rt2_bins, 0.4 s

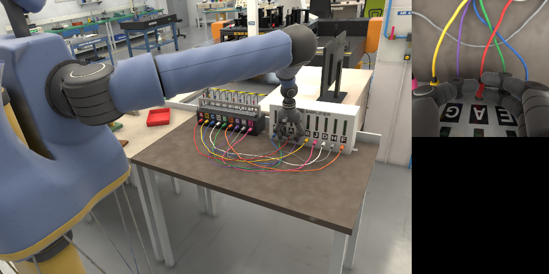R 907 -425 41, 9 1 -100, -5 100 1, 3, tips 0 -14 160, 15 10 160, -15 14 162. Base. Camera -345 -898 779, 70 55 -47, 57 -81 -10

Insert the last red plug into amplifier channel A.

0 135 128 128 128 127 128 255 128 129 127 128 127 127 128 126 126 128 128 128
